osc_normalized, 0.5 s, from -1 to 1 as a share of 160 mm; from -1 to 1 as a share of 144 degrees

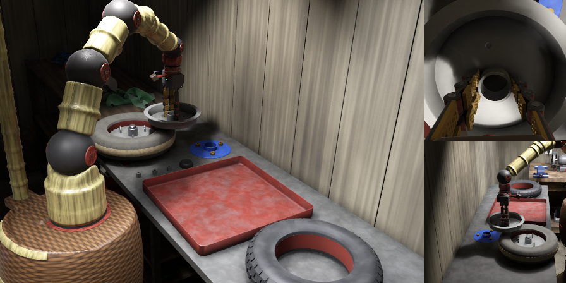R 684 240 158, -1 0 -100, -33 -94 0, 47. Base. Camera -600 -960 849, 72 55 -42, 62 -78 3

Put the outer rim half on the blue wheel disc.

[0.447, -0.516, -0.006, 0.000, 0.000, 0.000, 0.43, 0.000, 0.000, 0.000]
